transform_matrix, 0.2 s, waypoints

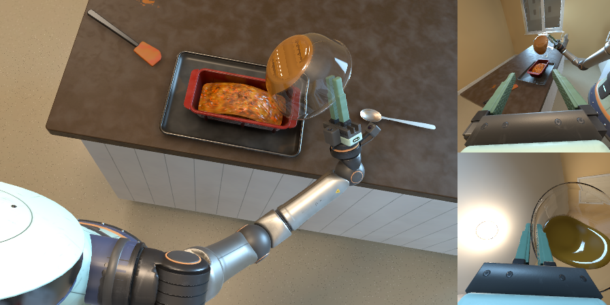R 508 -474 1186, 57 41 72, 50 52 -69, 10. L 348 201 1234, 44 -88 -16, -90 -44 -3, 80. Camera -8 -280 1995, 37 0 -93, 16 -99 6
right matrix: 0.655 0.499 0.567 0.508 -0.750 0.521 0.407 -0.474 -0.093 -0.692 0.716 1.186; gripper: 0.010
left matrix: 0.042 -0.899 0.436 0.348 -0.162 -0.437 -0.885 0.201 0.986 -0.033 -0.164 1.234; gripper: 0.080

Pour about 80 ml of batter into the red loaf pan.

right matrix: 0.656 0.512 0.555 0.507 -0.748 0.536 0.391 -0.474 -0.097 -0.671 0.735 1.189; gripper: 0.000
left matrix: 0.041 -0.899 0.436 0.347 -0.161 -0.437 -0.885 0.202 0.986 -0.034 -0.162 1.234
